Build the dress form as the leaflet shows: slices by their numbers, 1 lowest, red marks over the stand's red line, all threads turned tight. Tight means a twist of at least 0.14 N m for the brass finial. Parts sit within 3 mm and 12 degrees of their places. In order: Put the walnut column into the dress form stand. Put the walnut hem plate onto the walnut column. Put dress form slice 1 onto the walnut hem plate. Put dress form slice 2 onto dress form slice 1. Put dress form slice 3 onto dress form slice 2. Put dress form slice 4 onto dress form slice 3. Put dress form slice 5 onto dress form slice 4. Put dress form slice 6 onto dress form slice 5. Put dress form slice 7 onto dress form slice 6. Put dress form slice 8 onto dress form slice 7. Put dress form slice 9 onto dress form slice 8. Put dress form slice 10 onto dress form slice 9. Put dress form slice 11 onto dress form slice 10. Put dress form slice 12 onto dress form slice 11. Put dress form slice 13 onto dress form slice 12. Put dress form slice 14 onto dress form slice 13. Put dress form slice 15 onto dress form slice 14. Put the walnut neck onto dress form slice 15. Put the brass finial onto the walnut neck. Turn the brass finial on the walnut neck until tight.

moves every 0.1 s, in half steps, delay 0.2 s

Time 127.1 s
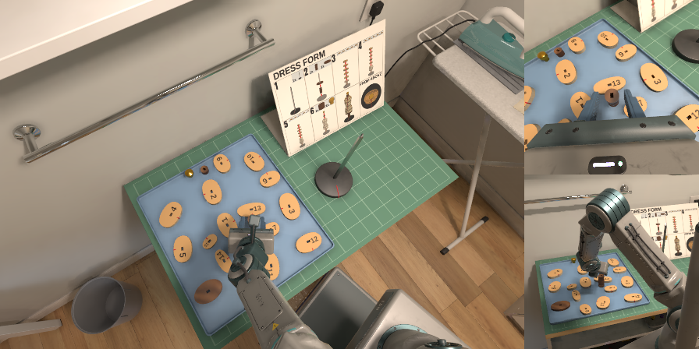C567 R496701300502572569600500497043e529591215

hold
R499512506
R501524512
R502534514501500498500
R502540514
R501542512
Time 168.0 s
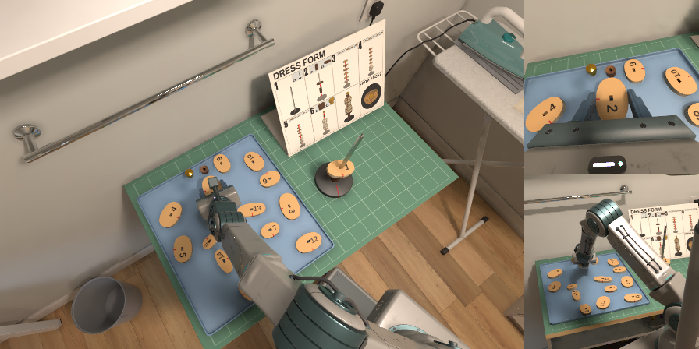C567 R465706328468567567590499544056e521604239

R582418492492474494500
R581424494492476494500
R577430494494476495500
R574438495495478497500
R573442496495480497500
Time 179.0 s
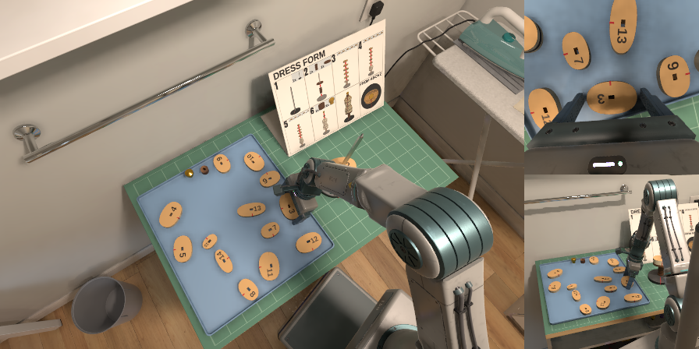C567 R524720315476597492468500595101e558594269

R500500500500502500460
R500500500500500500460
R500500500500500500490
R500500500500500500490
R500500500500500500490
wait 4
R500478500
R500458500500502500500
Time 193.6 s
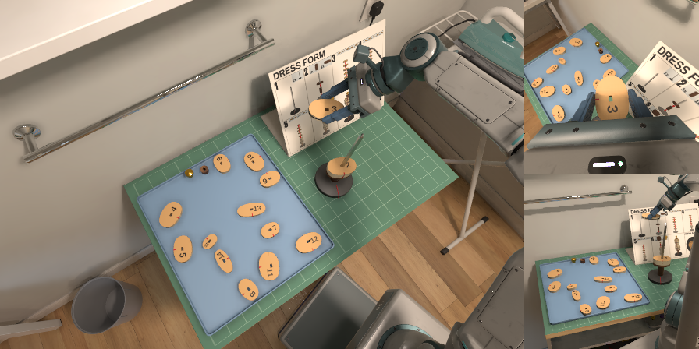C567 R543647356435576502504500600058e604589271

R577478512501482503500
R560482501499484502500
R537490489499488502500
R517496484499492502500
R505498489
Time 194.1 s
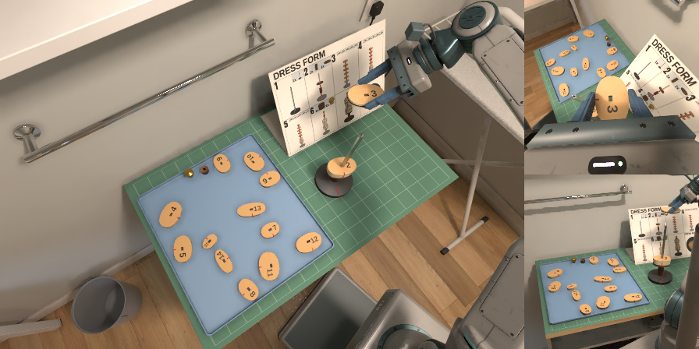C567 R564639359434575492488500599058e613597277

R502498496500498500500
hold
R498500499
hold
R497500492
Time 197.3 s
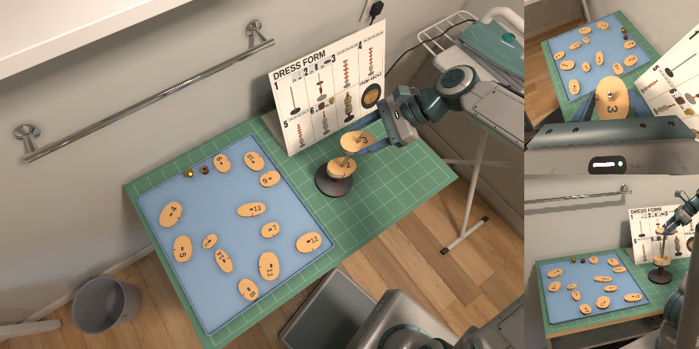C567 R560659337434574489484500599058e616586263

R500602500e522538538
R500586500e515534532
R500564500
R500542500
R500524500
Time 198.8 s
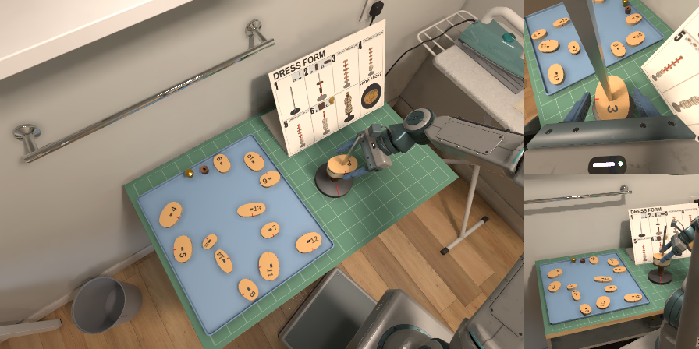C567 R560692337434574490485500599075e622599275

R500456500
R501428498
R500410500
R500392500e486462457
R498382499e486464457
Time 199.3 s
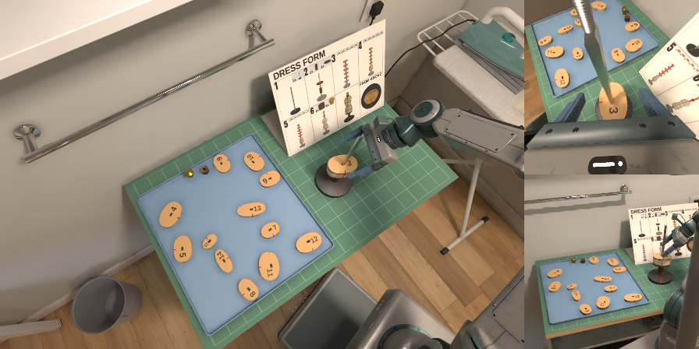C567 R560681337434574490485500599097e620594271

R501378498
R496380498
R484398487502504501500
R465422471502510501500
R441468453501514503500
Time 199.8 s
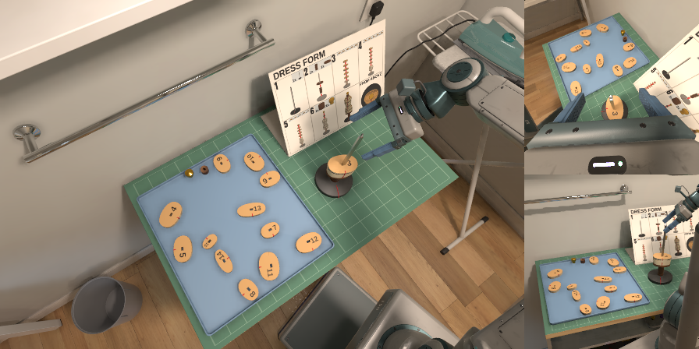C567 R560649337434575490486500599097e615584260

R423512439499516502500
R413538437499516502500e464472446
R408544438501516503500e466478456
R407548445501514503500e469484469
R405550448502512501500e470490483
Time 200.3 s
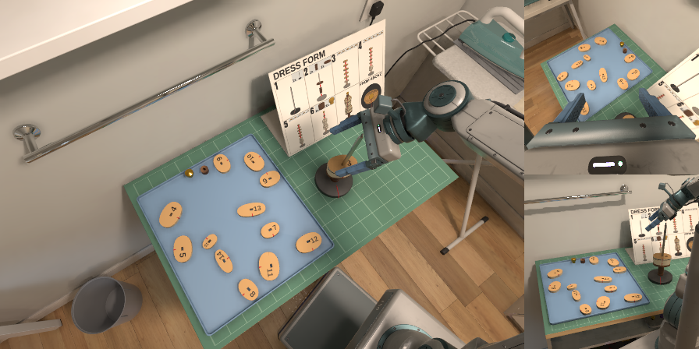C567 R541648323432574500499499600097e605575245

R404552454502514501500
R402552460501514503500
R399552465500512504500
R398552471501512503500
R398552476501512503500
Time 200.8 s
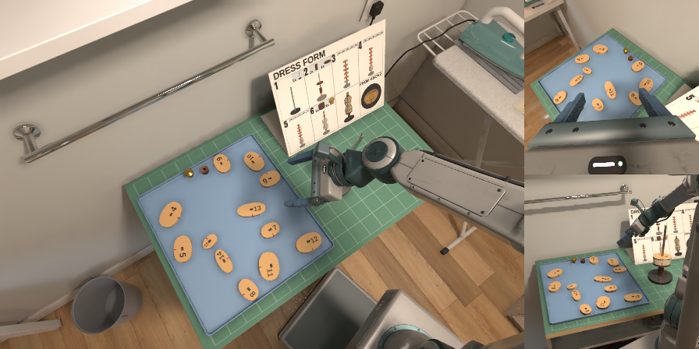C567 R515662310432572509512498599097e598573242

R396552480501512503500
R398552485500510504500
R398552489500510504500
R397552496500512504500
R394552497501512503500
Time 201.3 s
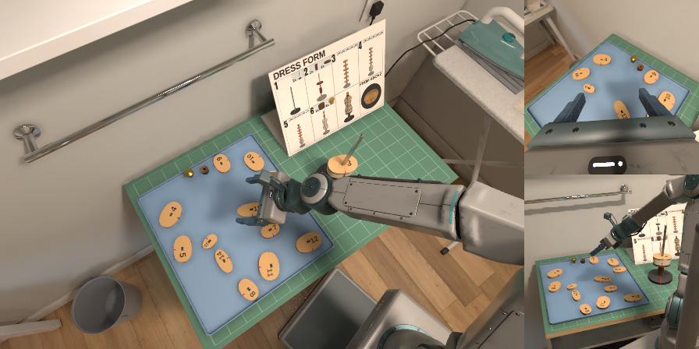C567 R488676305431570517522498598097e590579258

R394552501501510503500
R394552503500510504500e418564553
R394556505502512505500e416572548
R394558507502512505500e415576540
R403554507500510504500
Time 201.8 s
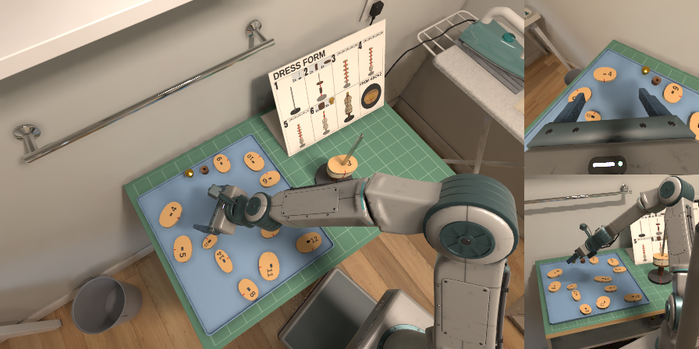C567 R460690304431568524531499595097e570594274

R415550509500510504500
R430546510502508505500
R446542509502508505500
R465532507
R482522504501504503500
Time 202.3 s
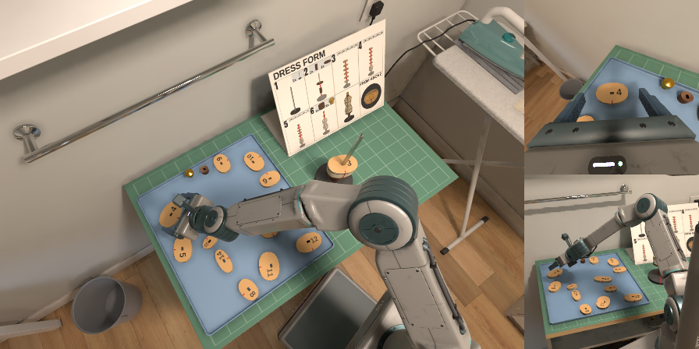C567 R438704305431566530539500592097e550612281

R494512504
hold
hold
hold
R493508505
R487518507
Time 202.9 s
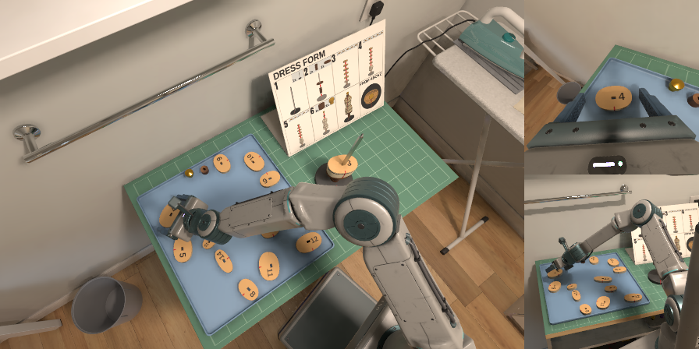C567 R434708306431564532542500591097e546619283

R484528510500498500500
R484532510
R488532505
R492530503
R496524503
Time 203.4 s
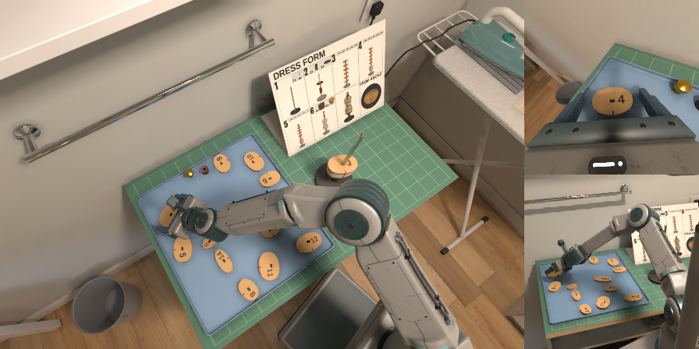C567 R431713308430564532541500591097e543624284

R499516502
R502506501
hold
R500500500
hold
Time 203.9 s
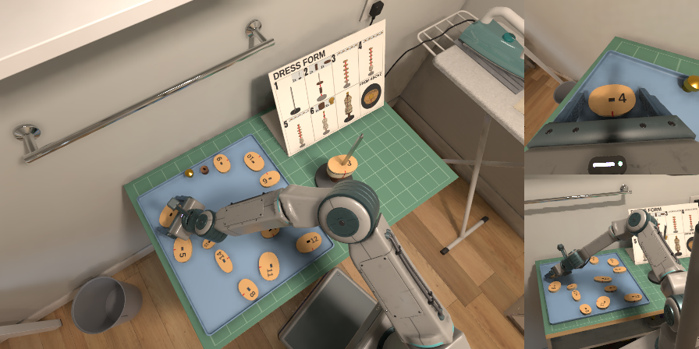C567 R430719309430564531541500591097e542630286

R500500500500500500460
R500500500500500500460
R500500500500500500460
R500500500500500500490
R500500500500500500490
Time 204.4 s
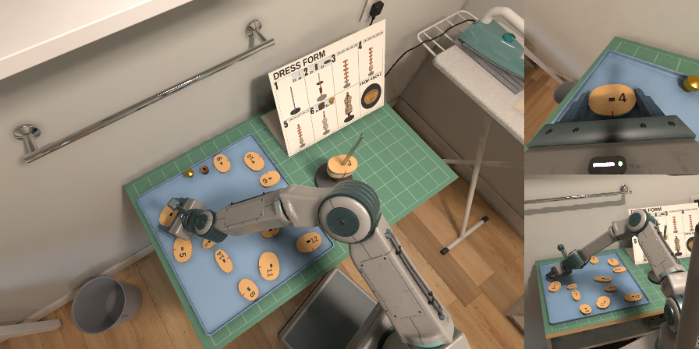C567 R430719309430564531541500591082e542630286

R500500500500500500490
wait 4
R500480500
R504456500
R520436501496508498500
R539428502496516496500
R564422503495522493500
R584422502495526493500
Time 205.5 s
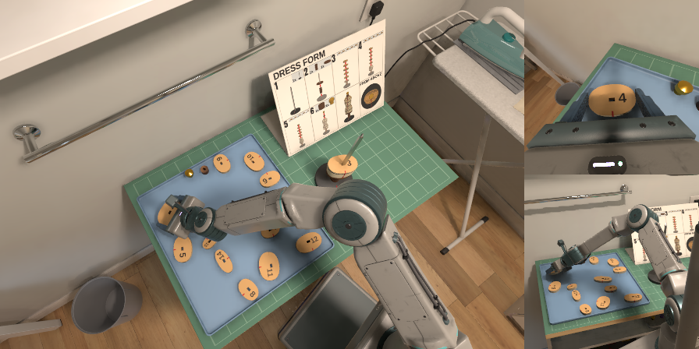C567 R432711309431565532543501590082e543622283

R598424504495526493500
R605426505495526493500
R607428504496526494500
R607432504498526495500
R608434507498524495500
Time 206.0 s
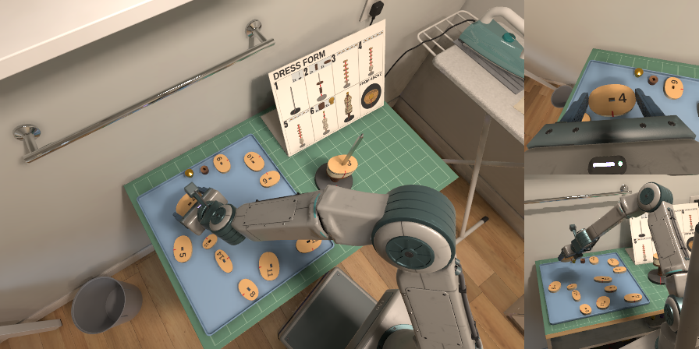C567 R454690310443570544562502578082e555596270

R610434508498524495500
R611434506499526497500
R611434506501526498500
R612436509501526498500
R612438509501526498500
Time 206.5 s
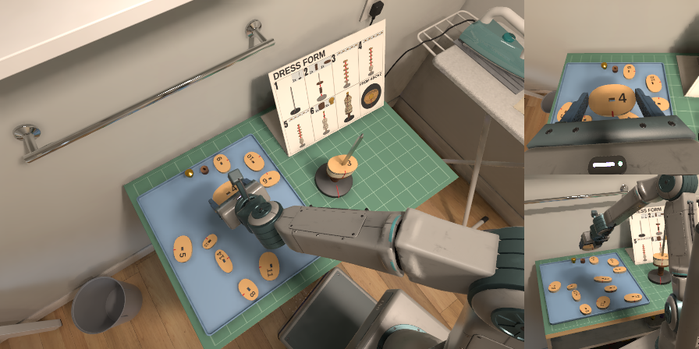C567 R483672312456572554578501562082e572578250

R611440511503524499500
R611440511504524500500
R610442512504526500500
R607444513504526500500
R601448517504524500500
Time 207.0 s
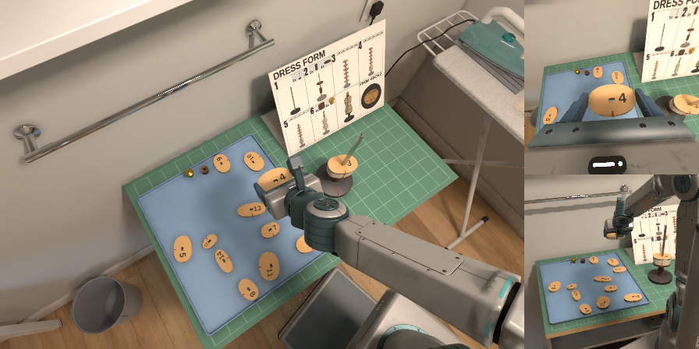C567 R512655314470570565591500542082e584569224

R594454518506522501500
R582462519506520501500
R568470520505518503500
R547482519505514503500
R528490516504508502500
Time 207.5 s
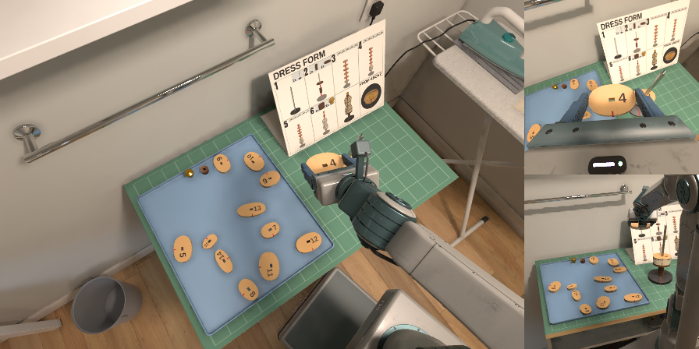C567 R538642318484566573597499522082e587568205

R513496509
R504500502500502500500
R500500500
hold
R502500501
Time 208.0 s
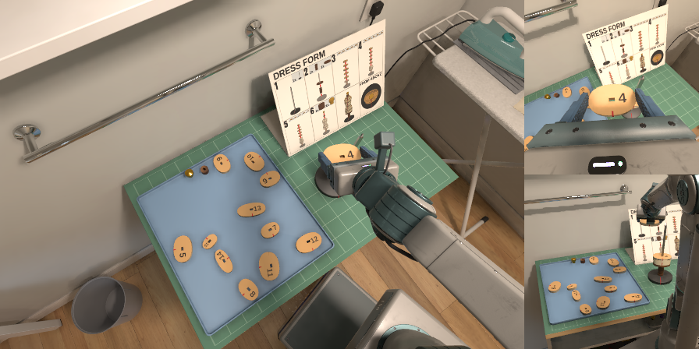C567 R545640321488564576599500515082e587568203

R507500508
R514500516
R524502528
R534502539
R539502546
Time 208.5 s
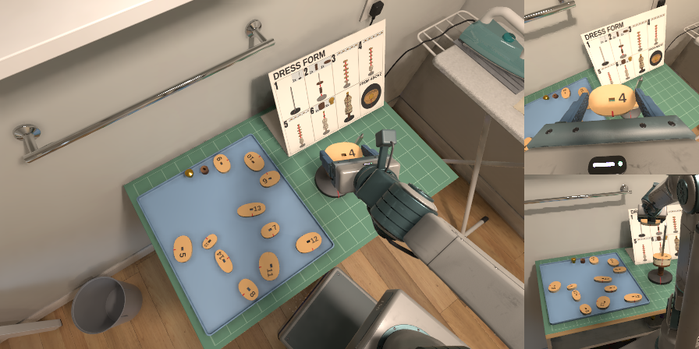C567 R547639323488564576599500515082e587568205

R543502548
R543502548
R539506542503500499500
R530508533
R521508521
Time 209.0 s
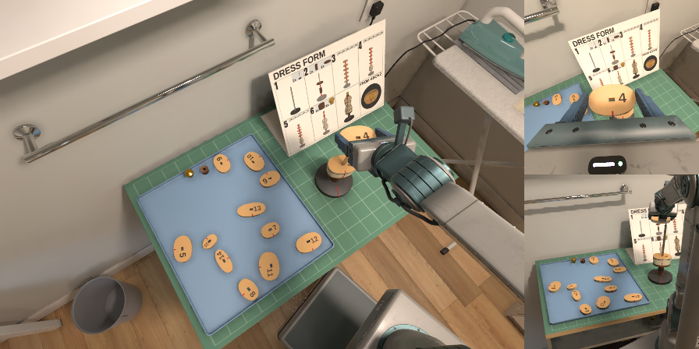C567 R557640334488565575599500515082e589568214

R511512510
R504516502
R500518500
R498518499
R498512499
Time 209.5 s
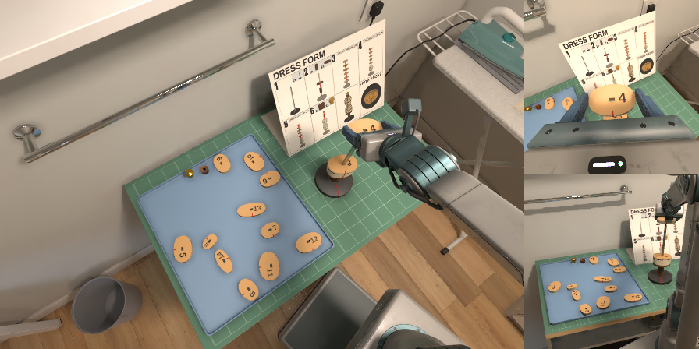C567 R562643340488564576599500515082e589568218

hold
hold
hold
hold
hold
hold
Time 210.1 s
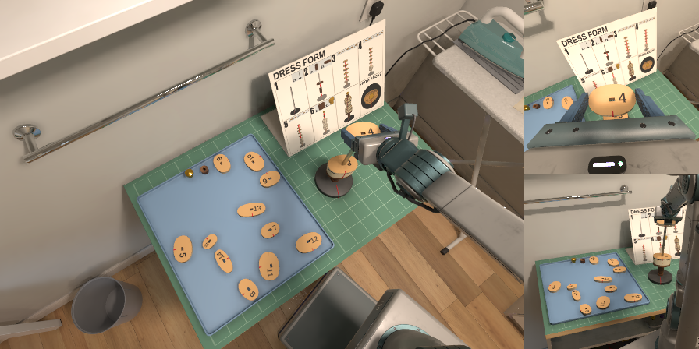C567 R562646339488564576599500515082e589568220

R502500501
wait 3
R500506500
R500516500
R502526501
R502532501
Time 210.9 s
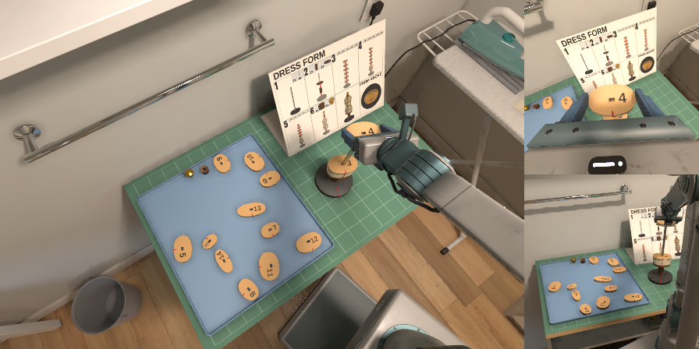C567 R562646339488564576599500515082e589568220

R502534501
R502534501
R500534500
R500534500
R502540501
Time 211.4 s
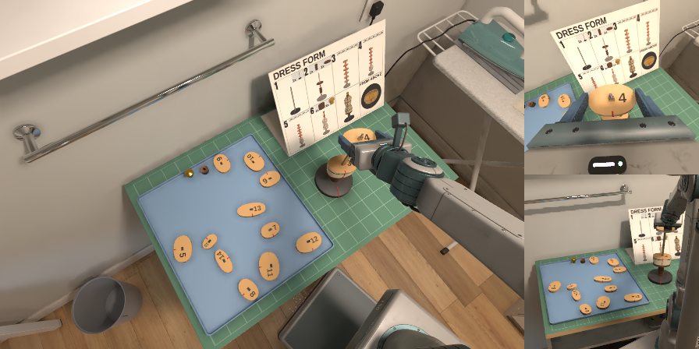C567 R562654339488564576599500516082e588569224

R502552501e517506542
R502562501e526510555
R502572501
R500586500
R500588500
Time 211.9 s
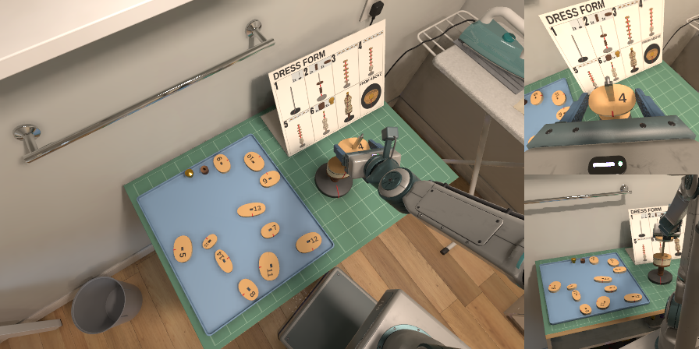C567 R562667339488564576599500515082e591570234

R500568500
R501546498
R500530500500500500500
R500518500
hold
